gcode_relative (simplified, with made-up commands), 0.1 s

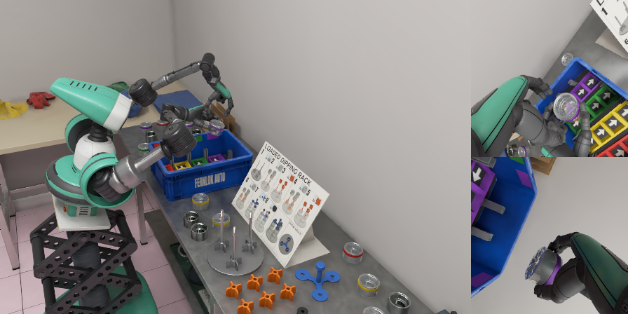R 587 5 261, 72 -60 -35, 64 77 -1, 60, tips 16 10 124, 24 84 125, 7 85 125, -10 43 56, -22 42 51. L 590 2 331, -27 23 -94, -94 16 30, 72, tips 15 -3 125, 24 -91 125, 6 -91 126, -10 -41 62, -22 -39 56. Base. Camera -84 -1572 1059, 38 79 -49, 90 -43 1

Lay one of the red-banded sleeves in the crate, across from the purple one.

T1 G91 G1 X-3.5 Y6.8 Z-14.8 A0.7 B0.4 C-0.5 S44.9
T2 G91 G1 X-11.8 Y15.2 Z17.5 A-1.1 B-0.4 C-0.2 S73.8
